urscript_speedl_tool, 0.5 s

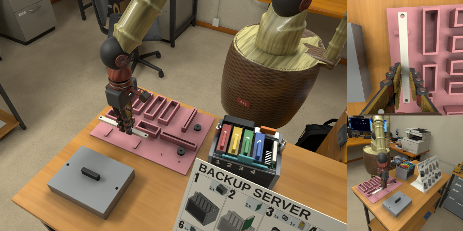R -140 652 573, 0 100 -1, 44 1 90, 15. Camera 737, 1 72 69, 100 -2 0

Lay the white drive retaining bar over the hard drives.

speedl(in_tool([-0.141, 0.069, -0.151, 0.00, 0.00, -0.05]), a=5)
rq_move(255)
